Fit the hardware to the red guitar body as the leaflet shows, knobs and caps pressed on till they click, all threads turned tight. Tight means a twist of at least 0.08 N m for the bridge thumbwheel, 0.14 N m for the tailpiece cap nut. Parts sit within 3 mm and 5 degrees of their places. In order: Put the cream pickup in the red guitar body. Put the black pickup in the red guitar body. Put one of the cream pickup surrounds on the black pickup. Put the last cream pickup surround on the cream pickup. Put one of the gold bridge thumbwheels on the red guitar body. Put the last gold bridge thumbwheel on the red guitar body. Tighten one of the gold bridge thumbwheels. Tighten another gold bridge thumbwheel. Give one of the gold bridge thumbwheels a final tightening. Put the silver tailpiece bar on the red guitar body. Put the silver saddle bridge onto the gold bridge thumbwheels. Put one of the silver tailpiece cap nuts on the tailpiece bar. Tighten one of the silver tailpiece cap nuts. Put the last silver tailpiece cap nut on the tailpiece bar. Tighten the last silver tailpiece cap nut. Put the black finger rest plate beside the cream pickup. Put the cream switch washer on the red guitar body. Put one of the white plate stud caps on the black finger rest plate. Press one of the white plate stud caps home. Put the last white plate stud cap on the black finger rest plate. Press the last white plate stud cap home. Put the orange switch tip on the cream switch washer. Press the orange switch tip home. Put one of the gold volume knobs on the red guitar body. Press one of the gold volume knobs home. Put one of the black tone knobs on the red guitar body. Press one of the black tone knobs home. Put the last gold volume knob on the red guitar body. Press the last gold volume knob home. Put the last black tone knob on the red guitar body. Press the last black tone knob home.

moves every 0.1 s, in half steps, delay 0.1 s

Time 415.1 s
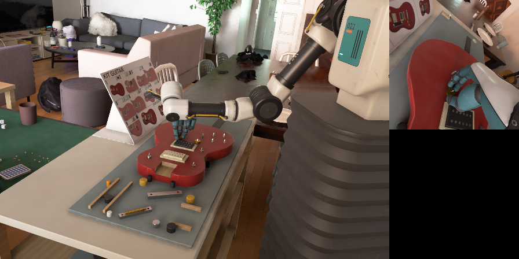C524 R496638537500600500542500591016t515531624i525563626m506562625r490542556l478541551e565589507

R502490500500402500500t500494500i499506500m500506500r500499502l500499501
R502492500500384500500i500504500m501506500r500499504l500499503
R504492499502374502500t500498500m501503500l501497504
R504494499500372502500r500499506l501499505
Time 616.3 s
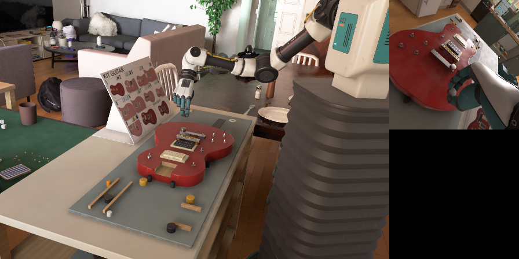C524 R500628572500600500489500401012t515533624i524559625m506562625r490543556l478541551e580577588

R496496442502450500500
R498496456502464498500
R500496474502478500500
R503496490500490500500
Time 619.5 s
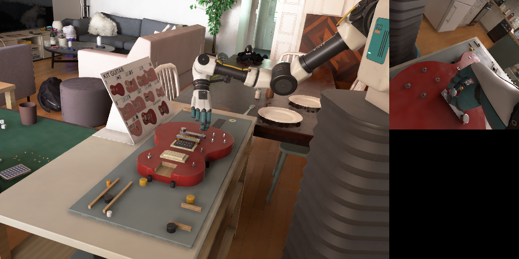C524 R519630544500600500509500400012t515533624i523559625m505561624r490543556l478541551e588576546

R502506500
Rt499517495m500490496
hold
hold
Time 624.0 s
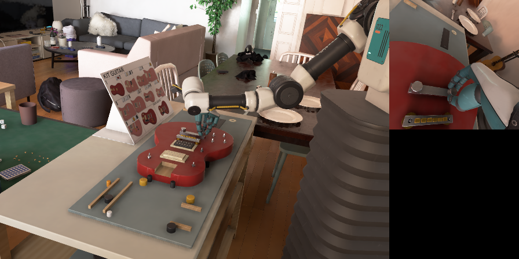C524 R518636544500600501563500578011t513534624i523559624m505560624r490543556l478541551e581579511

R503498495500458500500t499500500i500501500m500501500
R503496495500430500500t499497500i500502500m500503500
R504496497500400500500t499495500i500504500m500504500
R504496497500382500500t500493499i500505500m500506500r500498502l500499502
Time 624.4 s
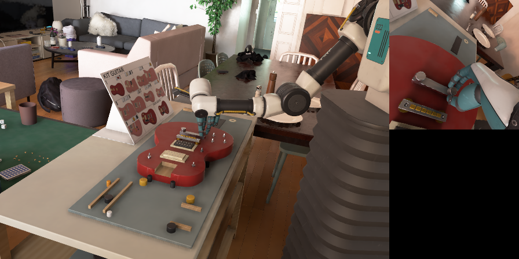C524 R519636544500600500534500594016t513531625i524562625m505563624r490543556l478541551e588584510

R504496499502374500500t501495500i500506501m501505501r500499504l501498505
R504494499502372502500t501498500i500503501m501502501r500497505l500499504
R504496501500372502500t501500500r500499506
R502496500500372502500l500500502
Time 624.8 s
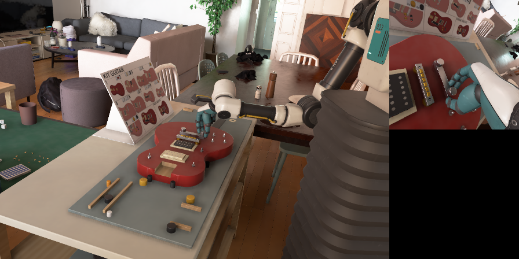C524 R519636544501600500451500587027t514526624i524568626m506568625r490540561l478540555e608594513

R502494500500376502500t501500500r500501503
R500494498500380502500r500500502
R500496498500384502500r500500502l500500502
R500496498498388502500
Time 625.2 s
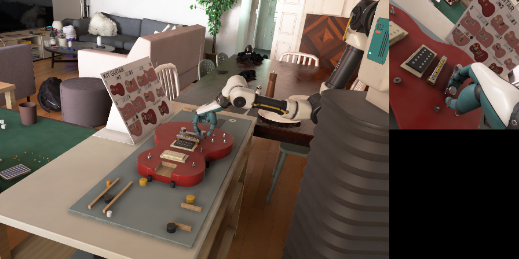C524 R519636544501600501403500523026t515526624i524567626m506568625r490540565l478540557e621597528

R500496500498388500500
R500494500498388500500l501500501
R500494500498388500500
R500494500498388500500
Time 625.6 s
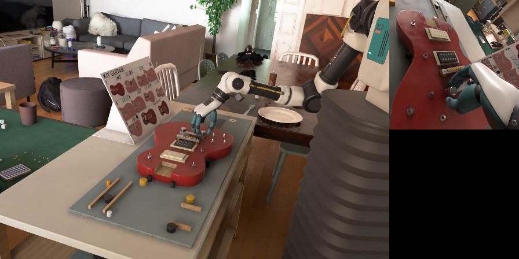C524 R519636544500600501413501450026t515526624i524567626m506568625r490540566l478540559e619591546

R498494498498388498500l500499501
R498494498498386498500
R497494496498386498500
R499492496498400498500
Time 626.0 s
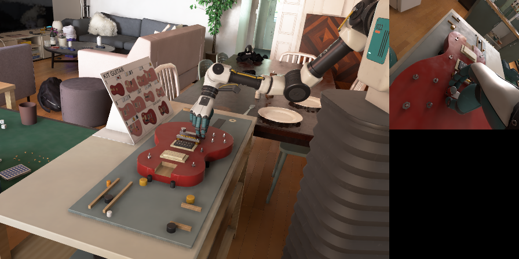C524 R519636545500600501472501404026t515526624i524567626m506568625r490540566l478539560e602583550

R501492496498424498500
R504492497500454498500
R504494497500480500500
R504494497500494500500
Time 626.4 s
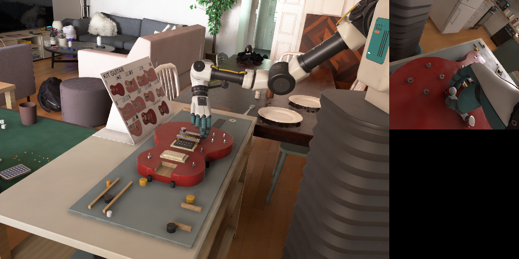C524 R519635544500600500517500401026t515526624i524567626m506568625r490540566l478539560e585575543

hold
hold
Rt500504500i500494500m500495500
hold
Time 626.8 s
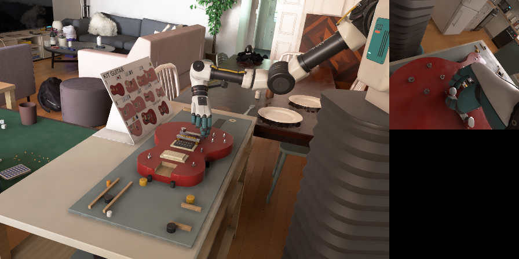C524 R519635544500600500518500402026t515526624i524567626m506567625r490540566l478539560e584575543

Rt500504500i500494500m500495500
Rt500504500i500494499m500495500
Ri500498499m500495500
Rt500499500m500495500
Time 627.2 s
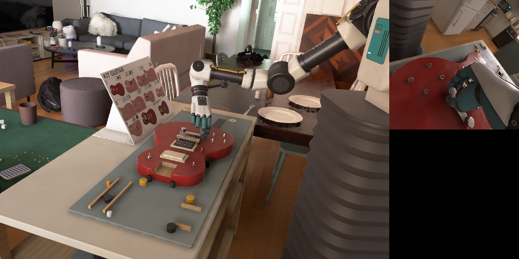C524 R519635544500600500518500402015t515530624i524561626m506560625r490540566l478539560e584575543

R502496500t500504499i499497499m500499499
Rt501510497i499493498m500497497r500500497l501501498
R502496500502506500500t501513496i499492498m500496497
R502496500502524500500m500495498r500500497l501501497
R502496500500550500500r500500497
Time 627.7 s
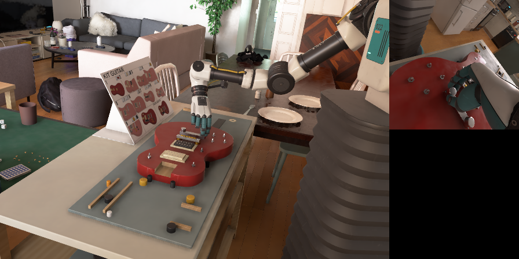C524 R519635544500600500517500401013t515532624i524560625m506560625r490540564l479539558e585575543

R502496500500582502500r500500497l500500498
R504496499500604502500t502511497i498492498m499494498r500500497l500500498
R504496499500614502500t502513496i498491497m499493497r500500497l500500498
R504496497500614502500t503515496i497490497m499492497l500501498
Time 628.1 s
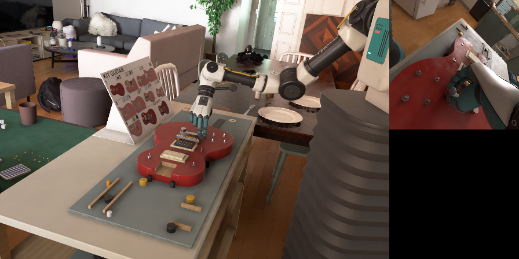C524 R519636544500600501468501405012t514533624i525560626m506560625r490540561l479540555e600582550

R502496498500612502500r500501497l500501498
R502496498500610502500l500501498
R502496498500610502500l500501498
R502496498500608502500t502515495r500501499
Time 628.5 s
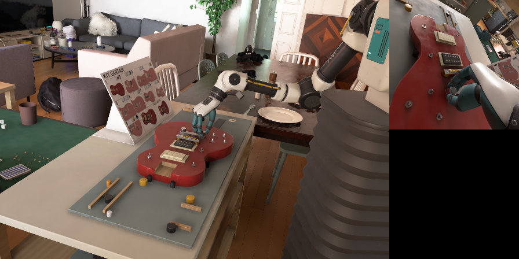C524 R519635544501600500412500453012t515533624i524560626m505559625r490541557l478541552e618590548

R501496496502610502500
R501496496502614500500
R501496496502616500500t501515495r499501499
R502496498502618500500
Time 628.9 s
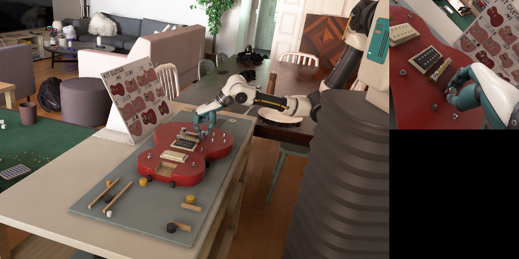C524 R519635544500600499403500525011t515533624i524560626m505559625r490542557l478542551e622596531

R501496496502620500500
R499496496502620498500
R499496496502620498500
R500496498502620498500
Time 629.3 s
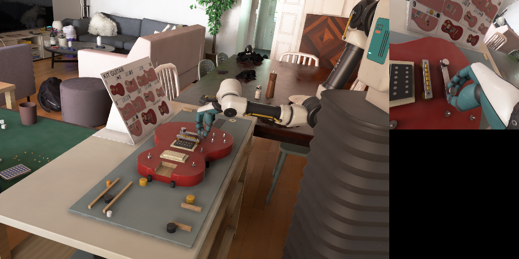C524 R519636544499600499451500587011t515533624i524560626m505559625r490542556l478542551e611595514

R502496498502622500500
R502496498500620498500
R502494498500602498500
R502494498500580498500
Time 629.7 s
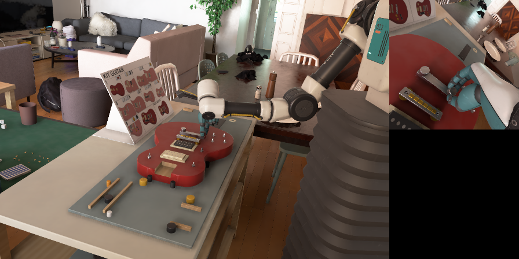C524 R519636544499600500529500596011t514533624i524559626m505559625r490542556l478542551e592586510

R502494498500548498500
R502494498500522498500
Rt502512496i499492497m501494497
Rt502510497i499493497m501496498
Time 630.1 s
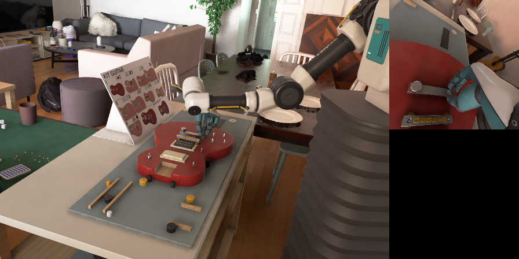C524 R519636544500600500563500577011t514533624i524559626m505559625r490542556l478542551e582579511

hold
R502494498500498502500t501507498i499495498m500497498
R502494498500494502500t500502500i500498500m500499500
R502494498500482500500t500499500i500501500m500501500
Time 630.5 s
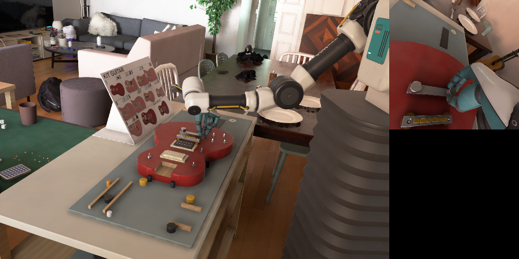C524 R519636544500600500563500578013t515532624i524560625m506560625r490542556l478542551e582579511

R502496498500456500500t500497500i500503500m500503500
R502498498500426500500t500495500i500506500m500505500r500500501
R504498497500398500500t500494500i499507500m500507500r500498503l500500503
R504496497500382500500t500497500i499505500r500498506l501498505
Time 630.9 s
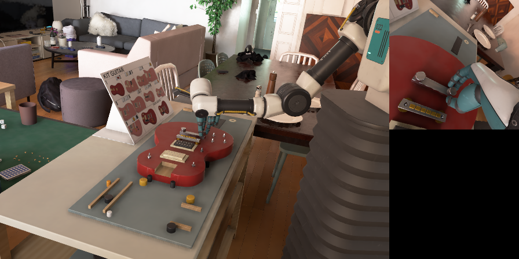C524 R518635544500600500532500595022t514528624i524564626m506564625r490542557l478542551e589584510

R504498497500376500500m500502500r500499504l501497504
R504498499502372502500l501498504
R504498501502372502500i500499500r500500502l500499504
R504496499500374502500l500500503
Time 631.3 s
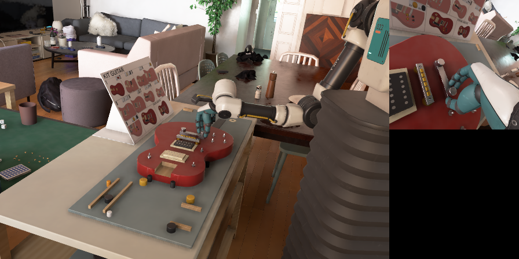C524 R519635544500600500450500587027t514526624i523568626m506568625r490541562l479539557e609594513

R502496500500376500500r500500502
R500498500498380500500t501501500r500500502
R500498500498386500500r500500502
R500498498498388500500r500500502
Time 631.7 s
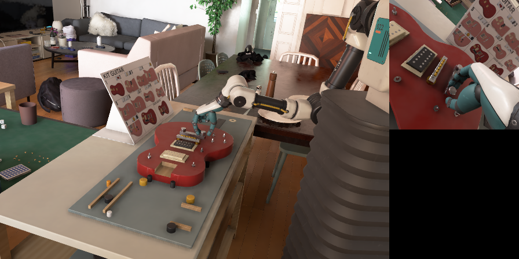C524 R519635544501600501402500521026t515526624i523567626m506568625r490540564l478539559e621596528

R502498498498388500500
R500496498498390500500
R500496500498390498500
R500496500498390498500
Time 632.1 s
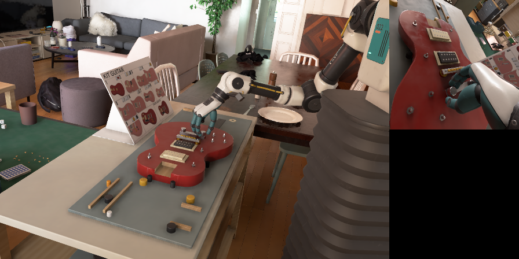C524 R519636544500600502414501448026t515526624i523567626m506568625r490540566l478539559e619591547

R500496500496388499500
R500496498496386499500
R498494498498388498500
R499492496498404498500
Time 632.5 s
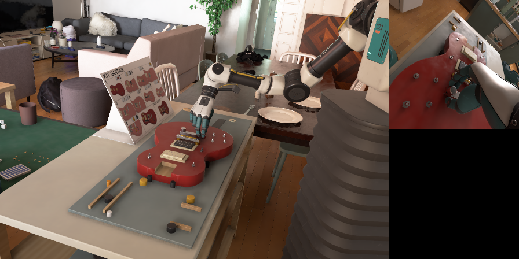C524 R519636545499600501474501403026t515526624i523567626m506568625r490540566l478539559e602583550

R501492496497428496500
R505494495499458496500
R506494497500482498500
hold
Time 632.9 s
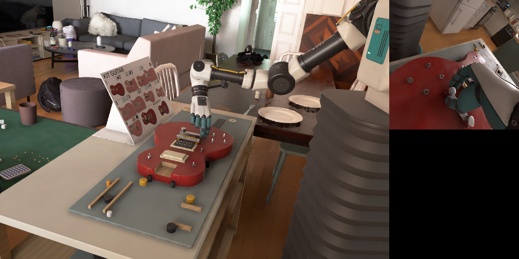C524 R518636544500600500517500401026t515526624i523567626m506568625r490540566l478539559e585575543

hold
R502496498
Rt500505500i500494500m500495500
hold
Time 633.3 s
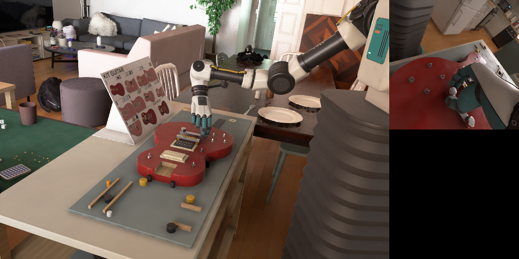C524 R519635545500600500518500402025t515527624i523567626m506567625r490540566l478539559e584575543

Rt500505500i500494500m500495500
Rt500504500i500494500m500495500
Rt500499500i500499500m500495500
Ri500500499m500494500
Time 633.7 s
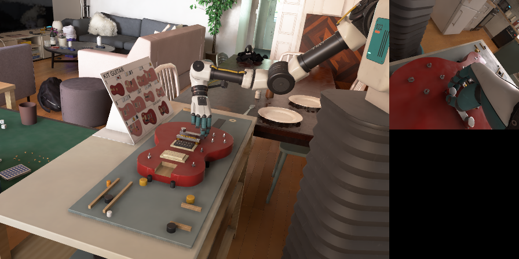C524 R519635544500600500518500402015t515531625i524561626m506561626r490540566l478539559e584575543

Rt500507498i499494498m500498498
Rt501513497i499491498m500495497r500500497l501501498
R502496500500506500500t501514497i499491498m500495497
R502496500500526500500r500500497l501501497
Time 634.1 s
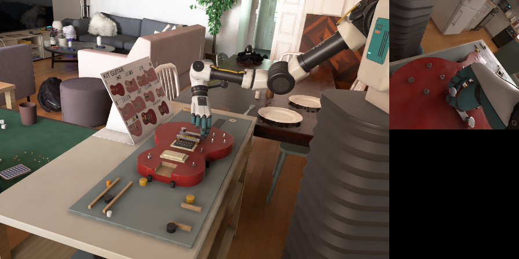C524 R519635544500600500517500402013t515532624i524559626m506560625r490540564l479540558e584575543

R502496500502552502500t501512496r500500497
R502496500502584502500t501512496i498492497m499494497l500500498
R504496499500606502500t502514496i497491497m499493497r500500497l500500498
R504496499498614502500t502515495i497490496m499492496l500500498
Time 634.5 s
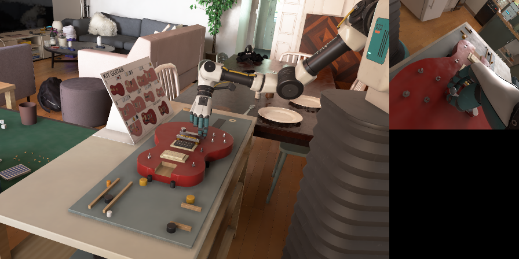C524 R519636545500600501476501403012t515533624i525559626m506560625r490540561l479540555e595580547

R502496498498614502500t503516494i497489496r500501497l500501498
R502496498500612502500t503516495l500501498
R502496498500610502500r500501498l500501498
R502496498500608502500
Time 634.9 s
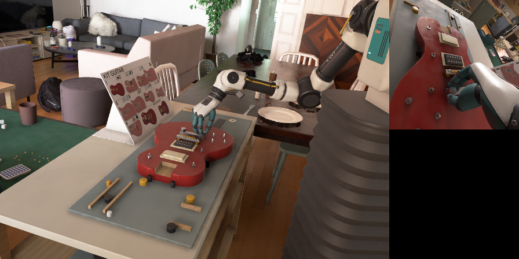C524 R519636544500600500416500446011t515533624i524559626m505559625r490541558l478541553e615588550

R502496498500608502500
R502496498502610500500m500493497r500501499l500500499
R502496498502612500500
R501496496502616500500
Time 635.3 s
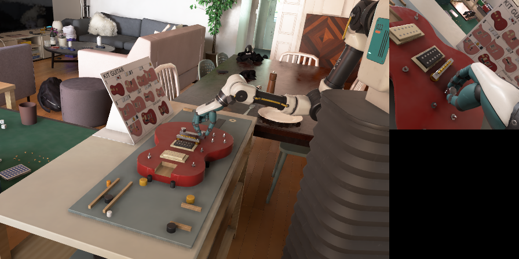C524 R519636544500600499402500518011t515533624i524559626m505559625r490542557l478541551e622595535

R501496496502618500500
R500496498502620498500
R500496498502620498500
R499496496502620498500
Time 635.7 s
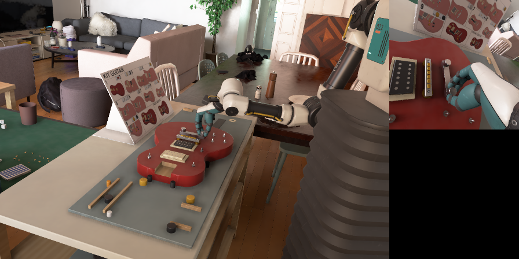C524 R519636544499600499444501583011t515533624i524559626m505559625r490542556l478541551e615596517

R501496496502620500500
R502496498502620500500
R500494498500618498500
R500494498500600498500
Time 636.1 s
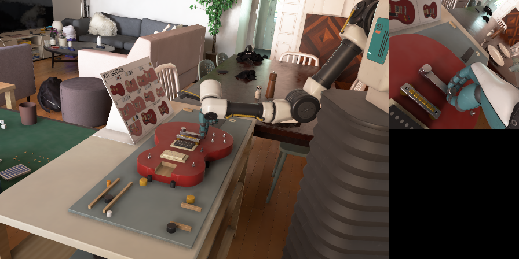C524 R519636544499600500522500598011t515533624i524559626m505559625r490542556l478541551e597589510

R502494498500578498500i498488496m501494498r500501499
R502494498500546500500
R502494498500520500500t502513496i498490497m500495499
Rt502511497i498491497m500496499
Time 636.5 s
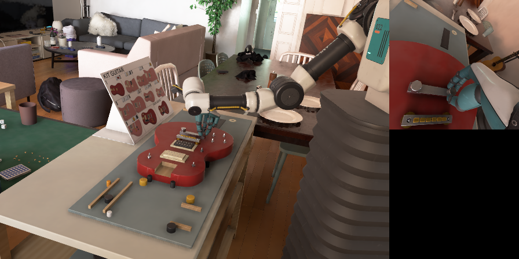C524 R519636544500600501563500578011t514533624i524559626m506560625r490543556l478541551e582579511

Rm500495498
hold
R502496498500498500500t502508498i498494498m500497499
R502496498500494500500t500502500i500499500m500499500
R502496498500480500500t500499500i500502500m500502500
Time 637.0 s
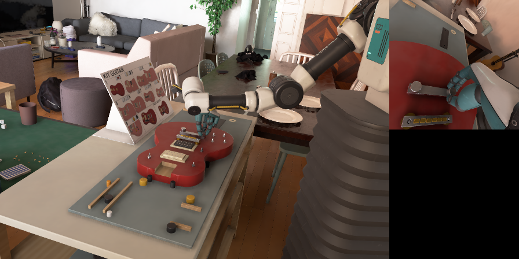C524 R519636544500600501563499578012t514532625i524559626m506560626r490543556l478541551e581579511

R502496498498452500500t500497500i500504500m500504500
R502496498498422500500t500494499i500508499m500507499r500499501l500500501
R504496497500396502500t500493499i499508499m500507499r500498504l501499504
R504498497502382502500t501497500i499504500l500499503
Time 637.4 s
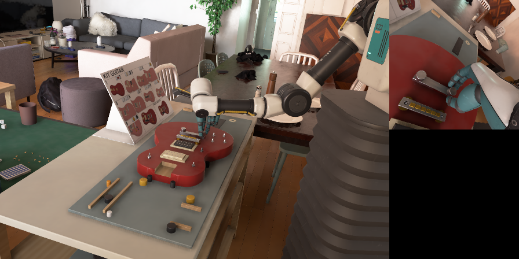C524 R518635544500600499530501595023t514528624i524565626m506566625r490542556l478541551e589584510

R506498499502374500500m500501500r500499506l501498505
R504496499500374500500i500499500m500499500r500499505l500500503
R502498502500372502500t500501500r500499504l500501503
R502498500500374502500m500499500r500500502l500500502
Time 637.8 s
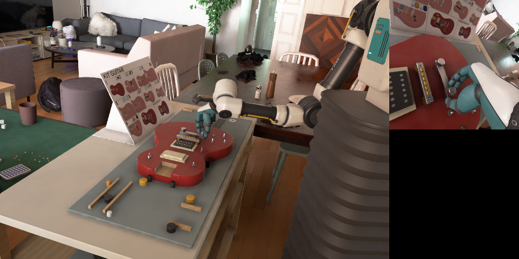C524 R519635544501600500448501585027t515526624i524568626m506568625r490540563l478540557e609595513

R502498500500378502500r500500502
R500496498500382502500
R500496500498384500500l501500501
R500496500498388500500
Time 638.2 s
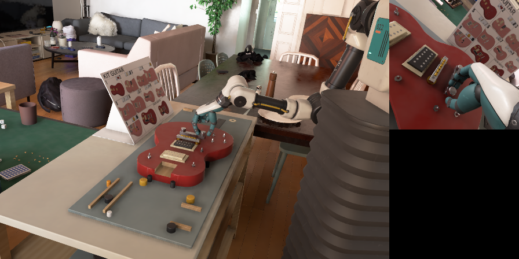C524 R519635544500600501402500519026t515526624i524567625m506568625r490540566l478540559e621596529

R500498500498390500500l501499501
R500498498498390500500
R500496498498388498500
R500494500498388498500
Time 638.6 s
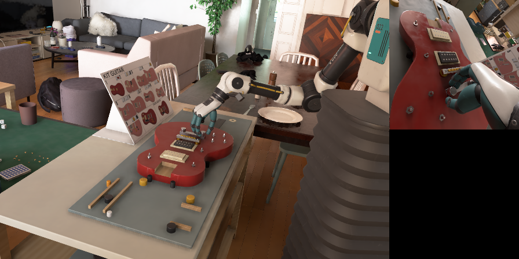C524 R519636544500600502415501447026t515526624i524567625m506567625r490540566l479539560e619590547

R500494500498388498500
R500496500498386498500
R500494498498388498500
R499494496497404496500
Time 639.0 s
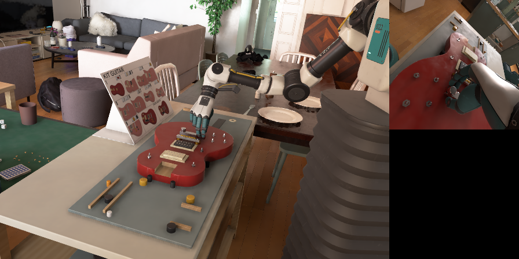C524 R519636545499600502476501403026t515526624i524567625m506567625r490540566l479539560e601583550

R501492496497430496500
R503494495499460496500
R506494497500484498500
hold
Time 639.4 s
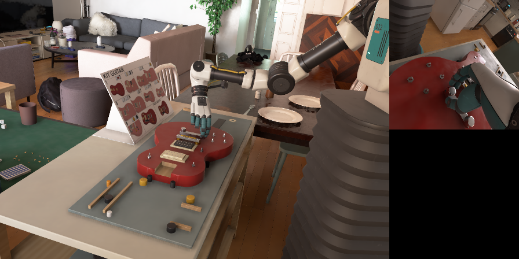C524 R518636544500600500518500402026t515526624i524567625m506567625r490540566l479539560e585575543

hold
R502496498
Rt500505500i500495500m500495500
hold
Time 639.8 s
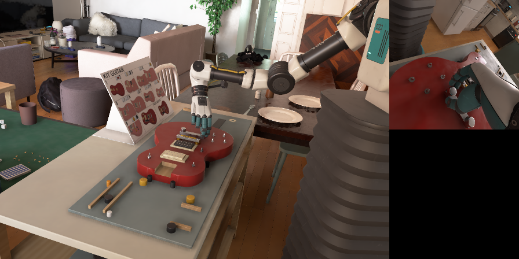C524 R519635545500600500518500402026t515526624i524567625m506567625r490540566l479539560e584575543

Rt500505500i500494500m500495500
Rt500504500i500494500m500495500
Rt500499500i500494500m500495500
Rt500501500i500498500m500499500
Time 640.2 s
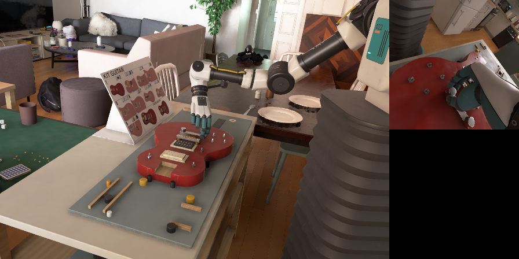C524 R519635544500600500518500402015t515531625i524561626m506561626r490540566l479539560e584575542

Rt501508498i499496499m500498499l500500499
R502496500t501515495i498494497m500495497r500500497l500500498
Rt502519493i498491496m499492496l501500497
Rt502517494r500500497
R502494498500508502500t502517495i498490497r500500497l501500497
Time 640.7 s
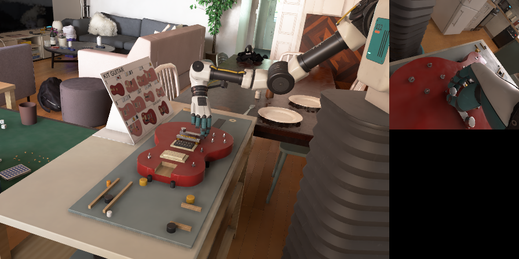C524 R519636545500600500518500402012t515533624i524560625m506560625r490540563l479539557e584575542

R502494498500528502500r500500497
R502494500500556502500r500500497l500500498
R502496500500588500500r500500497l500500498
R502496498500608500500
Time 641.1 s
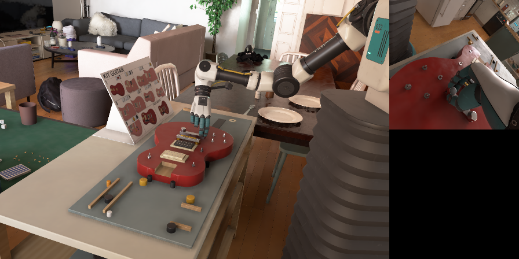C524 R519636545500600500493500400011t515533624i524560626m505560625r491540560l479539554e590578546

R504496497500614502500r499501498l500501498
R504496497500612502500
R502496498500612502500
R501496496500610502500r500501499l500501499
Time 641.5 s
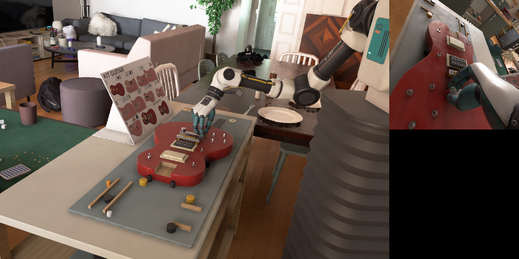C524 R519636545500600500426500433011t515534624i524560626m505560625r490540558l479540552e612586551

R501496496500610502500
R501496496500608500500
R502496498500610500500r500501499l500501499
R500496498502612500500
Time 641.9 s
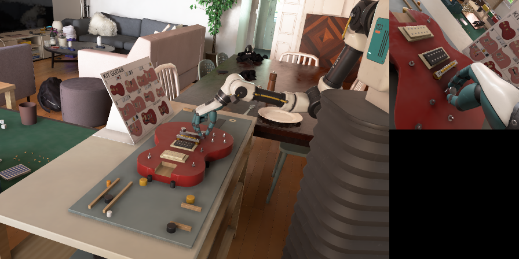C524 R519636544500600499400500501011t514533624i524560626m505560625r490541557l478541551e622594539

R500496498502616500500
R499496496502618498500
R500496498502618498500
R500494498502620498500
